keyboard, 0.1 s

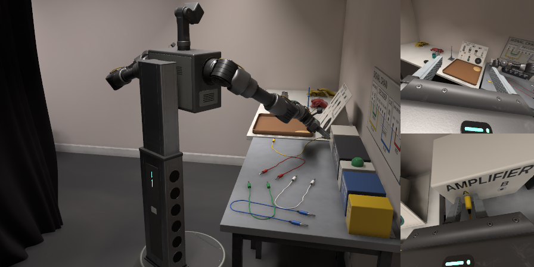R 701 674 2059, 76 62 -19, -25 0 -97, 28. L -42 279 2416, 99 7 10, 10 7 -99, 110. Base. Camera 1551, 0 30 95, 100 2 0

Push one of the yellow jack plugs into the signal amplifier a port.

R> a1
